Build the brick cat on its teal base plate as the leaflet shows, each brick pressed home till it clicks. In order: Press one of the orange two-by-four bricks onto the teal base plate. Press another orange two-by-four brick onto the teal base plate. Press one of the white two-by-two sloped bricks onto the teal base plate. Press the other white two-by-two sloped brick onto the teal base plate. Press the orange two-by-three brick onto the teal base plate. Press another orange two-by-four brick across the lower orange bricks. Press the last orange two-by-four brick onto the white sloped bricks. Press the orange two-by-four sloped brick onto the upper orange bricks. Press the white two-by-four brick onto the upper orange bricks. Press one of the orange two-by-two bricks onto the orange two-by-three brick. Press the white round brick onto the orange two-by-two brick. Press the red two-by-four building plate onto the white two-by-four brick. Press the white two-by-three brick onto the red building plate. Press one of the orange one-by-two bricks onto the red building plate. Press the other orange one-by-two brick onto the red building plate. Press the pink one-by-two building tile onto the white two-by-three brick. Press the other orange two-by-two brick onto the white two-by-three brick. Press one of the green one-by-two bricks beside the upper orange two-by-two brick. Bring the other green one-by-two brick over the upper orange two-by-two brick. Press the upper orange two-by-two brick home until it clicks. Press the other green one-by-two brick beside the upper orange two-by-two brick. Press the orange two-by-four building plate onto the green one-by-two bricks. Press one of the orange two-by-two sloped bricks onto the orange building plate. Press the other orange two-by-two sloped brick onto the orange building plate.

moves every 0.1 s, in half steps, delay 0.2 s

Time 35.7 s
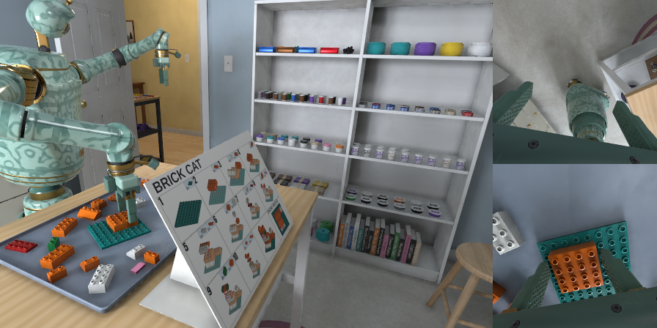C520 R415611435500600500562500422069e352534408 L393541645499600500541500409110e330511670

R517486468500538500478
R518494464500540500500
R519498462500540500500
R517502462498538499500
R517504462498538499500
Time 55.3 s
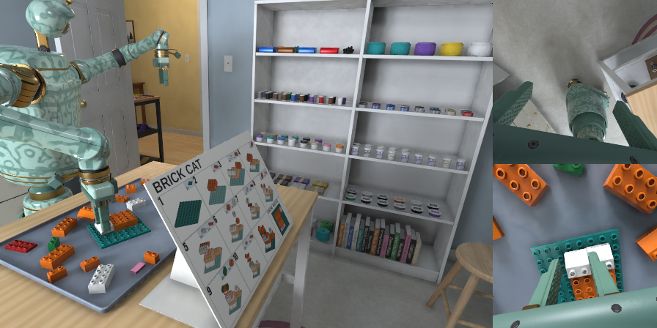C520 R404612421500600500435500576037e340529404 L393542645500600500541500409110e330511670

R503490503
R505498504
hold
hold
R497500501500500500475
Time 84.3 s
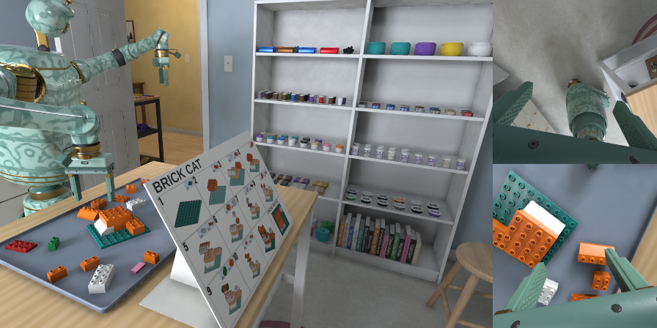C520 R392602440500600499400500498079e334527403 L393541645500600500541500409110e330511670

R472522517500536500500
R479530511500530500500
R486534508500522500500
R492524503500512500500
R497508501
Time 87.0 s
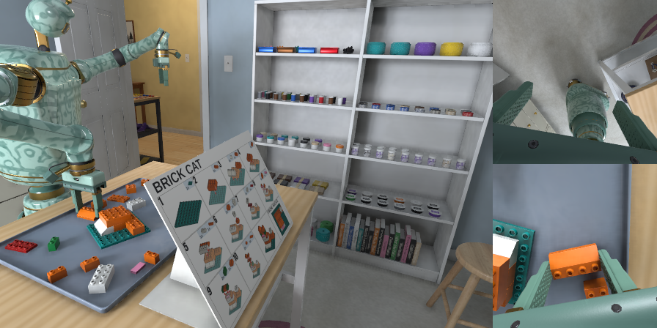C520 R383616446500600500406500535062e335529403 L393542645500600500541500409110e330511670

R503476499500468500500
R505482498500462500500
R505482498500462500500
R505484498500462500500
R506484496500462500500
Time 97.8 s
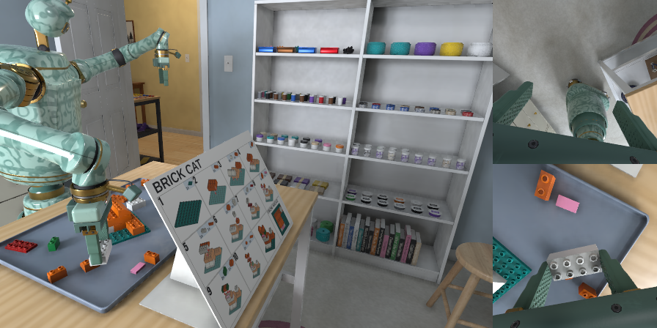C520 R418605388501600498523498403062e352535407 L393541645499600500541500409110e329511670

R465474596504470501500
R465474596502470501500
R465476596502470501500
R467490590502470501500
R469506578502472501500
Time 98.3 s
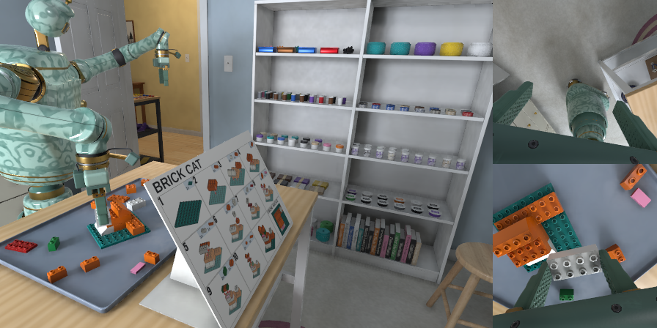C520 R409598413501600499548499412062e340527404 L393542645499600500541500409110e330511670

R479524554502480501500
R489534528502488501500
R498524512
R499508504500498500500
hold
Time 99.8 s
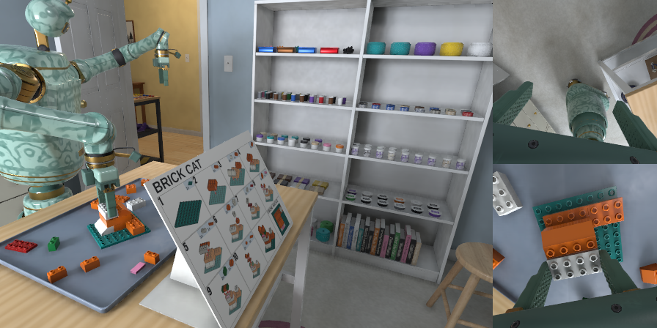C520 R405604429500600499564500423062e341528404 L393541645500600500541500409110e329511670

R500530500
hold
hold
R500514500
R500504500
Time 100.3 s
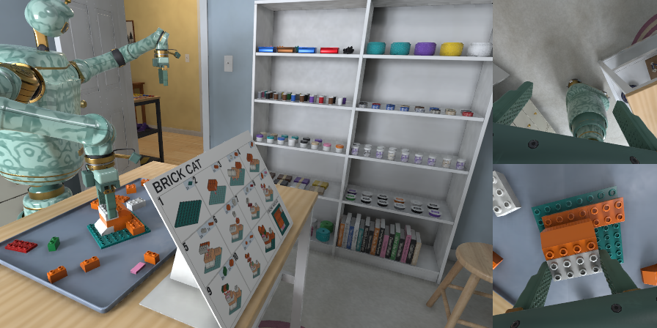C520 R405605429500600499564499423063e342528404 L393542646500600500541500409110e330511670

R500500500
hold
hold
R497500501501500503510
R497500501501500503507
hold
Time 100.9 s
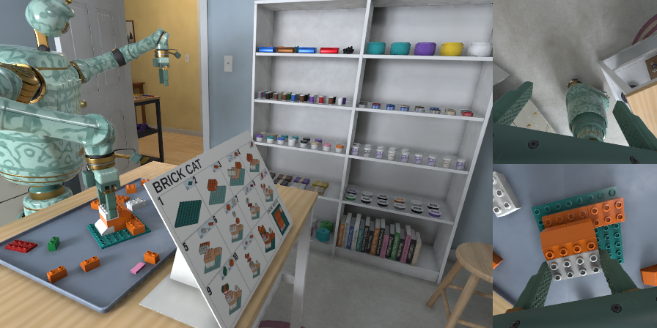C520 R405605429500600499564499423062e342528404 L393542645500600500541500409110e329511670

hold
R500496500500502500500
R499478502500504500500
R495458507500508500500
R487452516500520500500
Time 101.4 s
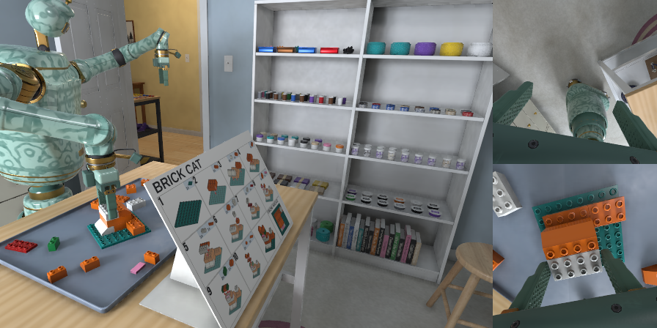C520 R405605429499600500563500422069e342528404 L393541645500600500541500409110e329511670

R479462526500530500500
R474476535500536500500
R471490542500536500478
R470498544500536500500e494504498
R468504543500536500500e494506498
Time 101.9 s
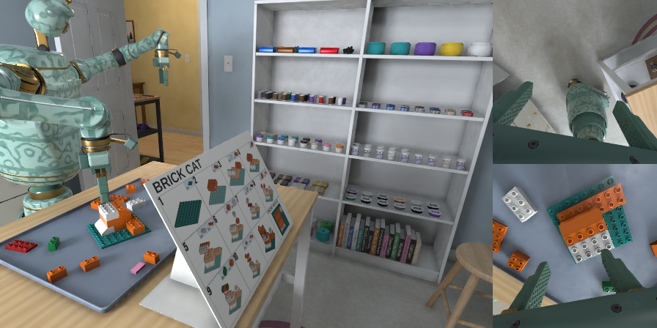C520 R400596435499600500543500410069e339525404 L393541645499600500541500409110e329511670

R467506545500538500500
R467508545500538500500
R467508545500536500500
R468510543501536498500
R470514544503536499500
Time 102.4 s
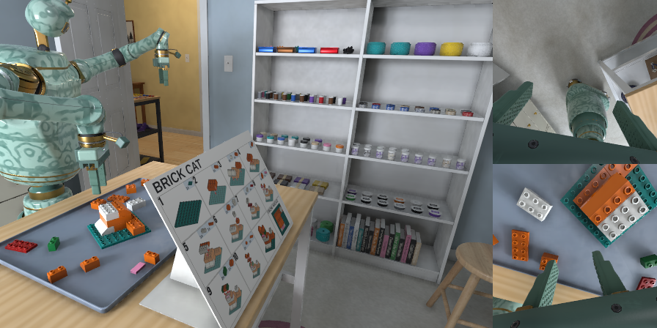C520 R392597447500600499511499401047e338526404 L393541645500600500541500409110e329511670

R471520540502536501500
R474530535500538500500
R478538528500536500500
R486544520500530500500
R494544510500524500500
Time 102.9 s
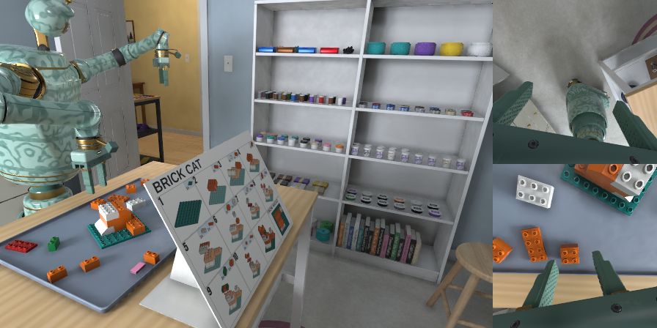C520 R385603457500600499478499403047e341528404 L393541645500600500541500409110e329511670

R499528504
R497510501500504500500
hold
hold
R497514501
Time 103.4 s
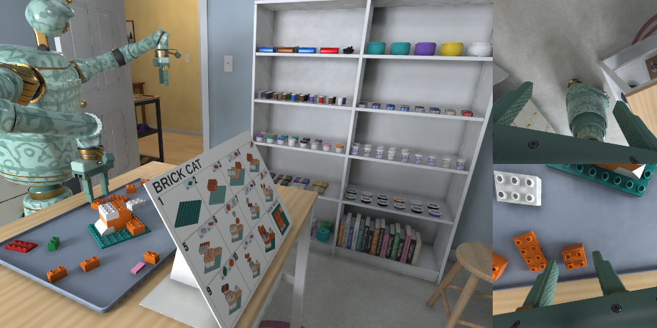C520 R384610460500600499464499407047e344531405 L393541645500600500541500409110e329511670

R495528502
R495530502
R497522501
R499512502
R500504500
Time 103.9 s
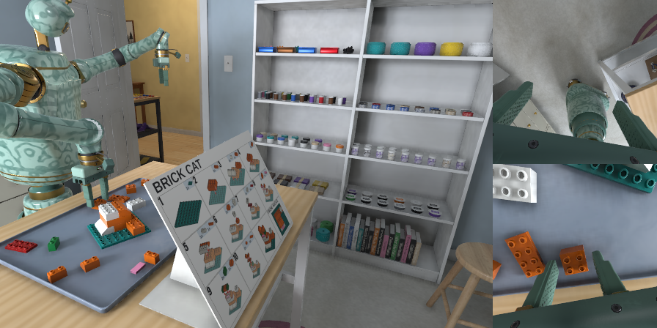C520 R383615460500600499464499407047e346533405 L393542645499600500541500409110e329511670

hold
R498498499500500500460
R500498500500500500460
R500500500500500500460
R500500500500500500490
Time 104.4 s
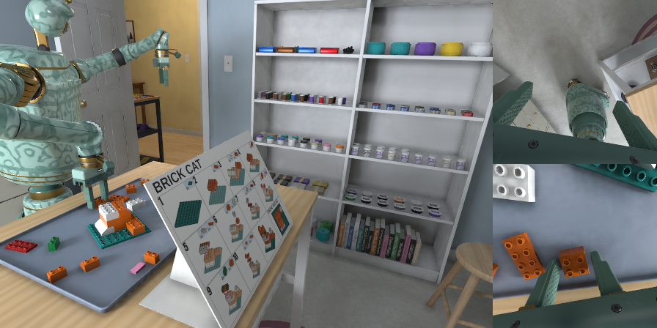C520 R383616460500600499464499407031e346533406 L393541645500600500541500409110e329511670

R498500499500500500490
R500500500501500498490
hold
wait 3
R500472500500502500500
R501442498500506500500
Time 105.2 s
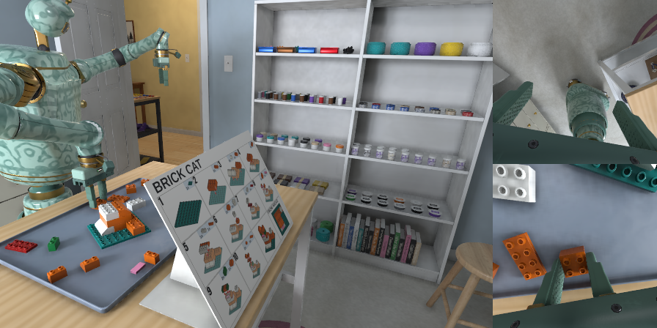C520 R383616460500600499464500407030e346533406 L393542645500600500541500409110e329511670

R505416491500512500500
R517406483499518502500
R541424462501520503500
R566454442501520503500
R581478431500522500500
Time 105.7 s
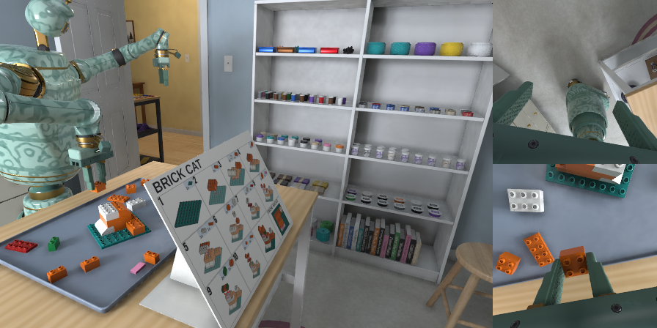C520 R386599458500600499455500411030e342528404 L393541645500600500541500409110e329511670

R584490428498522499500
R585494426498522499500
R585496426498522499500
R585498426499522497500
R581506429499520497500
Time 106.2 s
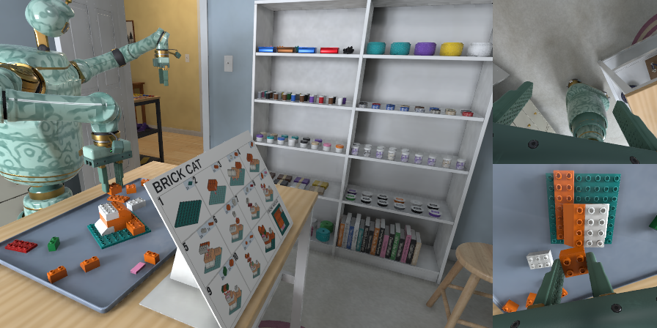C520 R407594439499600500439499421030e344529405 L393541645500600500541500409110e329511670

R569530439498520499500
R550556455498520499500
R527564474498516499500
R510554491499510497500e515508506
R501530498e504500501
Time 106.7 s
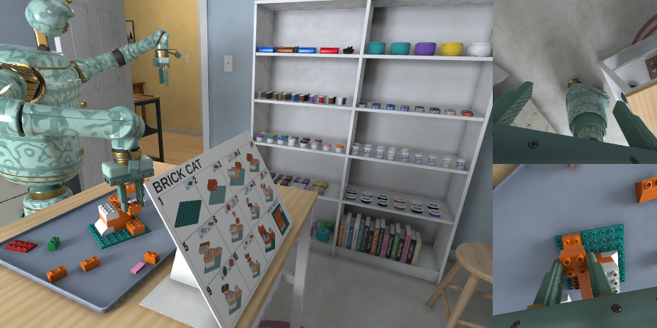C520 R423600424499600500426499432030e355535409 L393542645500600500541500409110e329511670

hold
hold
hold
R499504504
R498508506
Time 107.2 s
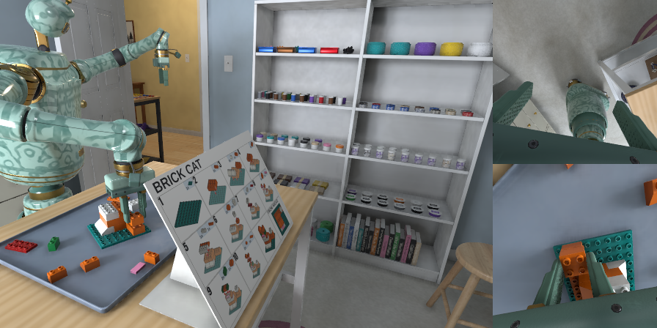C520 R425607423500600500423500436030e356537409 L393541645500600500541500409110e329511670

R498508506
R499506504
R499504504
R497506503
R497510501
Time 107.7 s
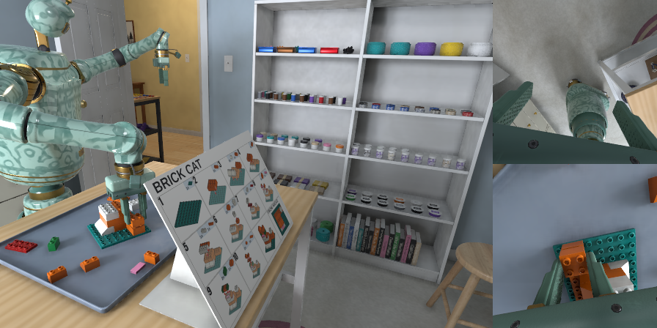C520 R425609424500600500423500436030e356537410 L393542645499600500541500409110e330511670

R498516499499500502500
R498520499
R498522499
hold
R498518499
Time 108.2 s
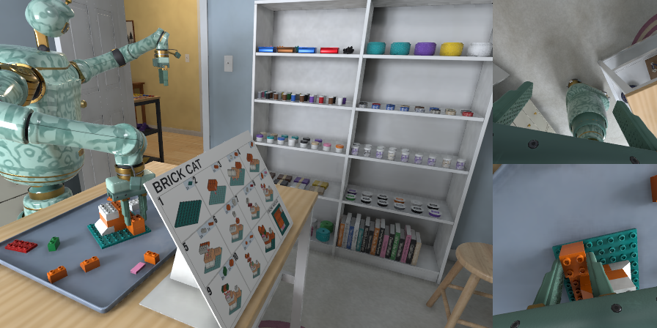C520 R424610424500600499423500436030e357537410 L393542645500600500541500409110e330511670

R498510499
R498502499
hold
R498500499
hold
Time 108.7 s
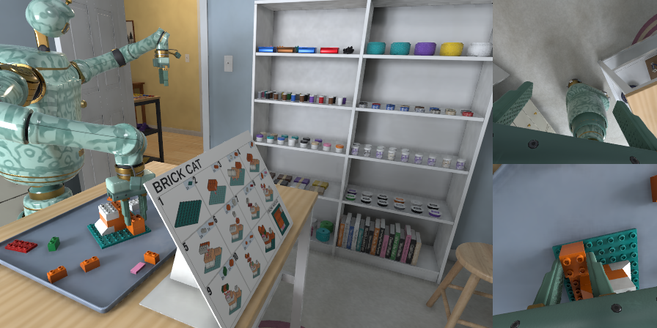C520 R424610424500600499423499436030e357537410 L393542645499600500541500409110e330511670

hold
R498500499500500500510
R498500499500500500507
hold
R500500500
R502488501500502500500
R504466501
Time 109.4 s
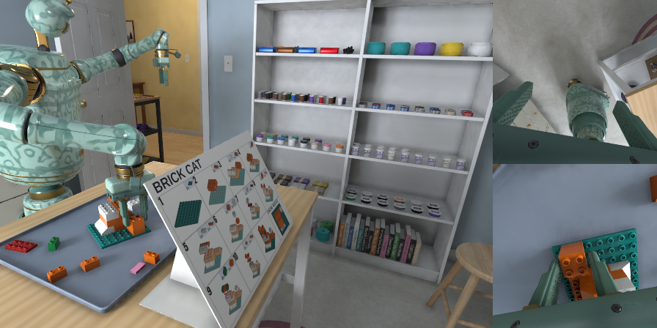C520 R424610424500600499423500436037e356537410 L393541645500600500541500409110e330511670

R515448512500508500500
R535442531500516500500
R556454548500522500500
R572474558500524500500
R577490562500524500504
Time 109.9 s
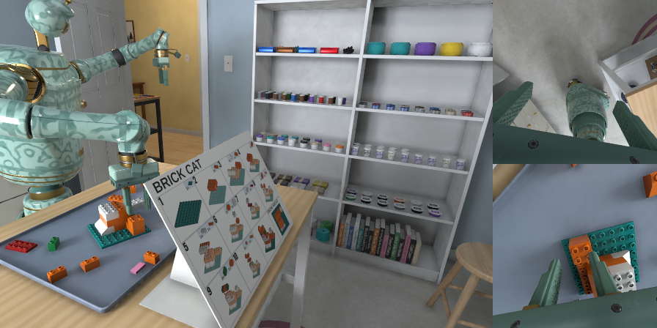C520 R428601427500600499420500441037e359537411 L393541645500600500541500409110e330511670

R578498565500524500500
R576498564500524500500
R576498564500524500500
R576498564500524500500
R576500564498524499500
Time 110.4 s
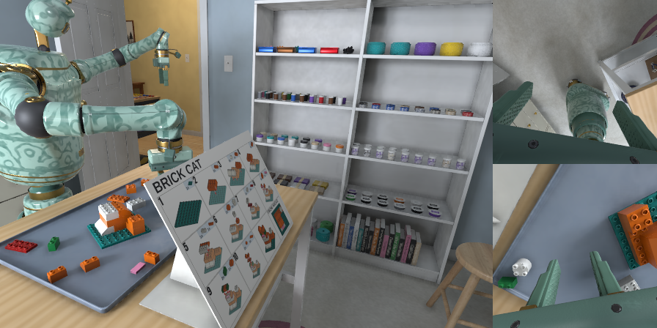C520 R448597443499600500409499460041e379541425 L393541645500600500541500409110e330511670

R570500557499524497500
R558502549499524497500
R540502530499518497500
R518500514
R504500501500502500500
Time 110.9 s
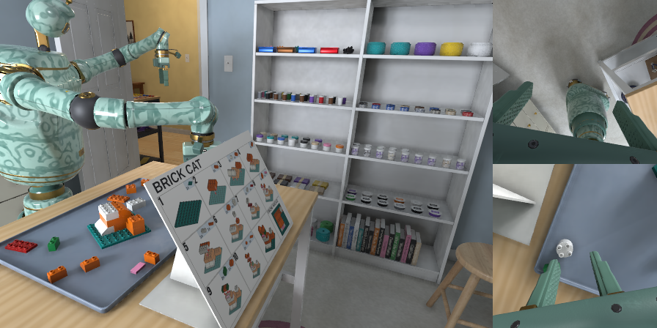C520 R467597458499600500402499481041e396541450 L393542645500600500541500409110e330511670

R501500498500500500500
hold
hold
R498504499 L500506500
R498520499e502514490 L500520500e496500500
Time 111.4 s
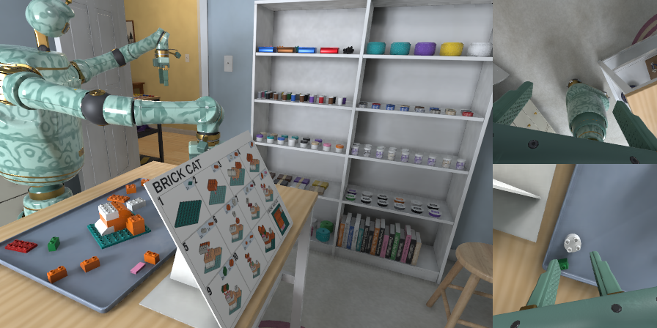C520 R470597460499600500401499484041e398540455 L393542645500600500541500409110e330511670

R500538500e505528483 L502538501e493506502
R503550499e506536479 L502548501499500502500e496520505
R503546499e505536476 L500546500e498528506
R498534499e504534474 L496534499e496528505
R496514499e503524471 L494518498501500498500e495520502
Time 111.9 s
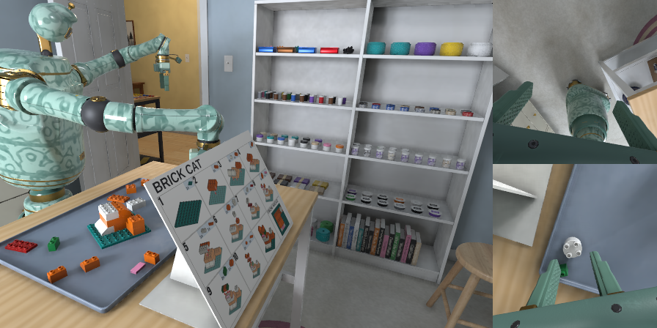C520 R470605460499600500401499484041e398545453 L394549645499600500541501409110e329513670

Re500508483 L496502499e496506500
hold
hold
hold
R500500500
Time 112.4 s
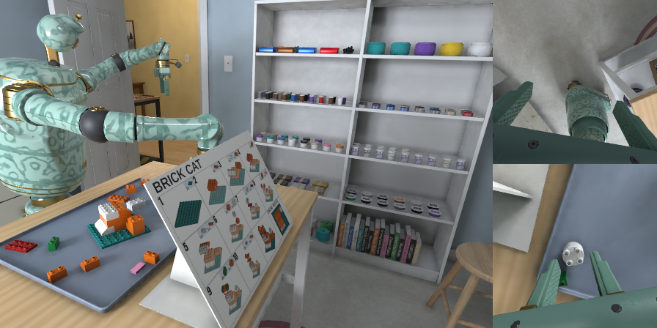C520 R470609460499600500401499484041e399550447 L394553645500600500541501409110e328517671

R502508501
R504524501501500498500
R504534501
R502532501
R500520500
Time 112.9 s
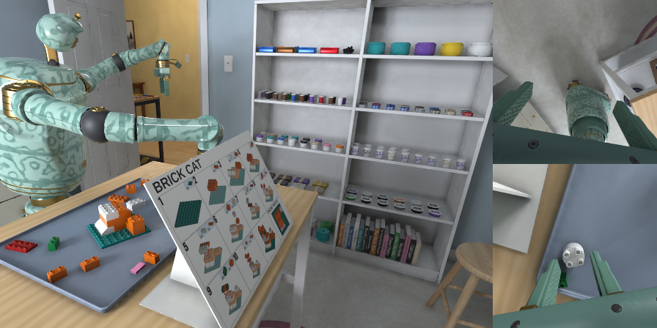C520 R470610460499600500401499484041e399551448 L393553645499600500541501409110e328517671

hold
hold
hold
R500500500500500500460
hold
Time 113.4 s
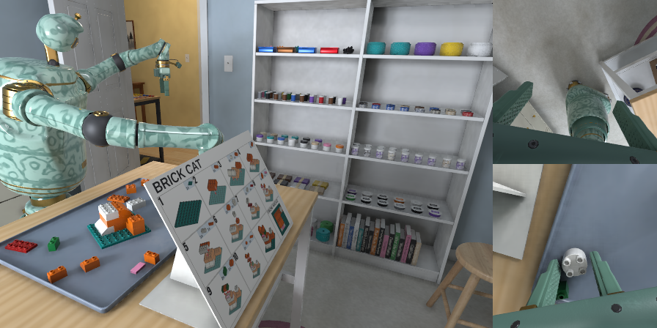C520 R470616460500600500401500484041e399553450 L393553645499600500541501409110e328517671

R498498499
hold
hold
hold
R484482485500494500500
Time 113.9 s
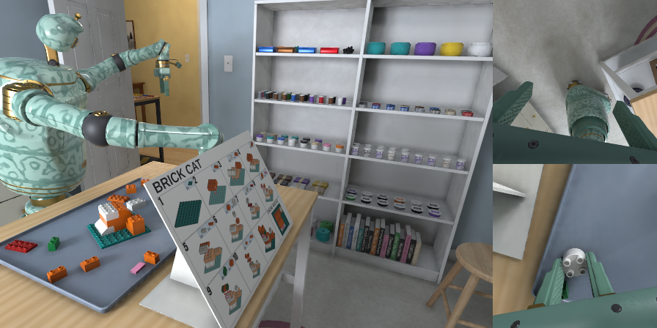C520 R470616460500600500401500484030e399553449 L393554645499600500541501409110e328517671

R465464469500488500500
R441458449500480500500 L496498499
R422462435500474500500
R412466427500470500500
R409468424501468503500
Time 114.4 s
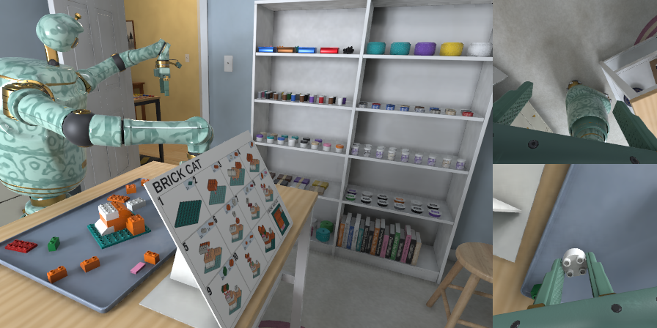C520 R461610452501600499403501474030e393550438 L393554645499600500541501409110e328517671

R409470424501468503500
R411470425499468502500
R414472428499468502500
R418476434501470503500
R435490447501476503500
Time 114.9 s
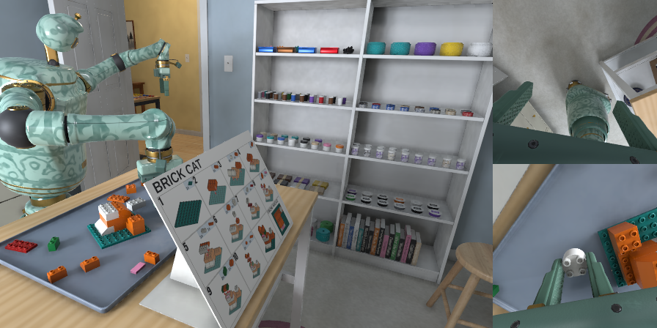C520 R441603435501600500413501450030e371545416 L393554645499600500541501409110e328517671

R454504463499484502500
R476508480
hold
hold
hold
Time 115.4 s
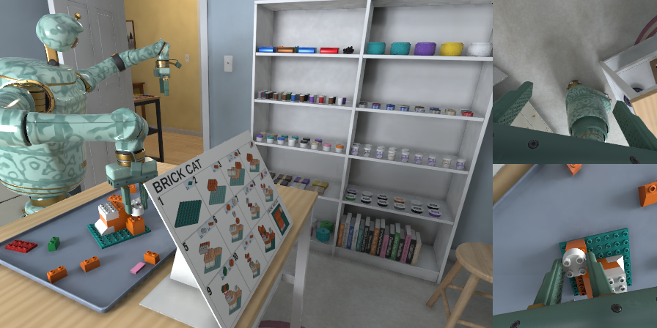C520 R426601423500600500423500436030e356543408 L393554645499600500541501409110e328517671

R495504502
R492510503
R492512503
R492510503
R495506502
R497504501
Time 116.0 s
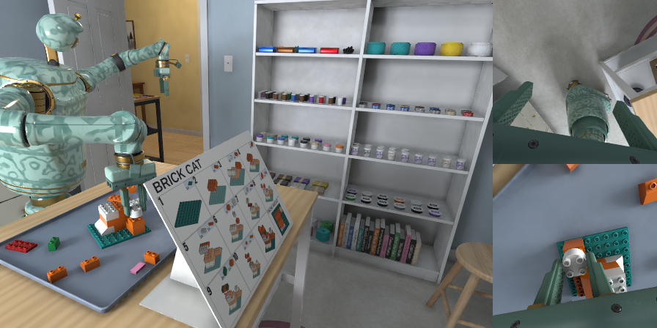C520 R425603424500600500423500436030e355543408 L393554645499600500541501409110e328517671

hold
R497502501
R497504503
R497506503
R500510500
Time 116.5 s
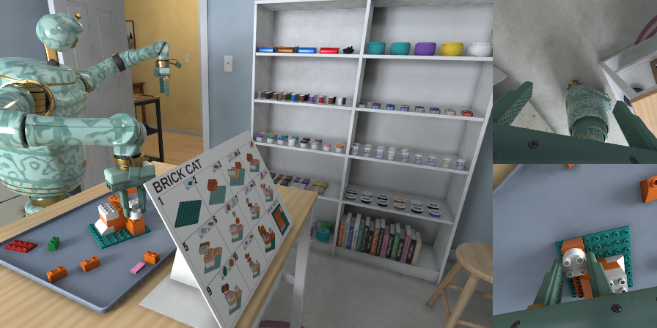C520 R424604424500600500423500436030e355543408 L393554645499600500541501409110e328517671

R501514498
R501518498
R501520498
R501518498
R501516498
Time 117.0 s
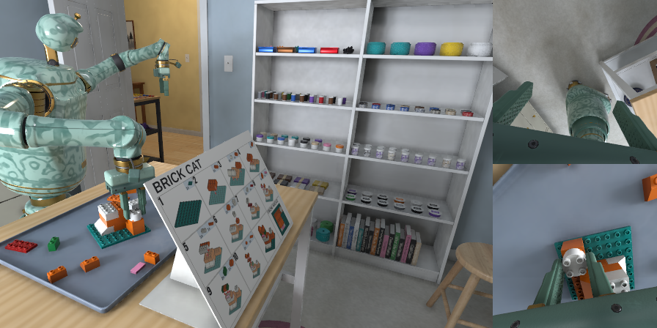C520 R424606425500600500423500436030e355543408 L393554645499600500541501409110e328517671

R499508497
R499502497
R501500498
hold
hold
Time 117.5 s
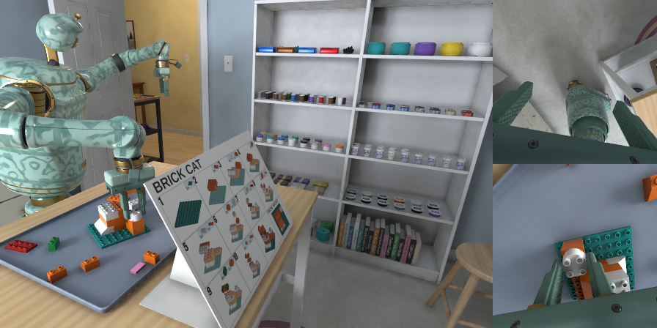C520 R424606425500600500423500436030e355543408 L393554645499600500541501409110e328517671

hold
R498500499500500500510
R498500499500500500508
hold
hold
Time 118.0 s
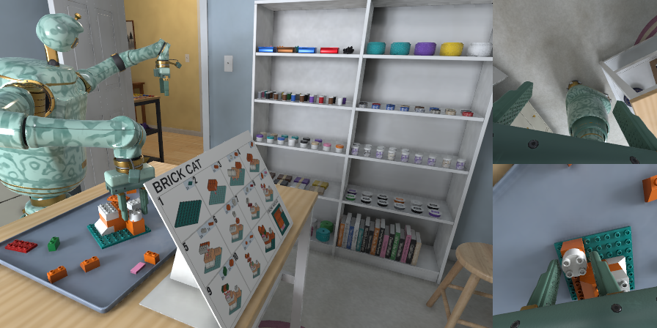C520 R424606424500600500423500436040e355543408 L393553645499600500541501409110e328517671

R500484500500502500500
R498458499500506500500
R479444494500514500500
R446448485500526500500
R421468476500536500500
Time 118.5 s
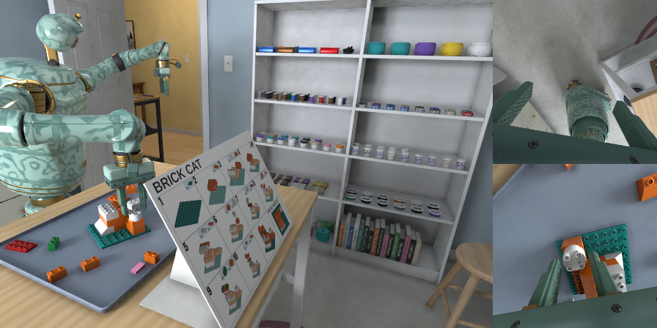C520 R424602424500600500422500437038e355543408 L393554645499600500541501409110e328517671

R408496471500538500500
R405516469499538502532e404496486
R402522470501538503500e400500493
R402522470502538501500e401502500
R400522470500538500500e396498507
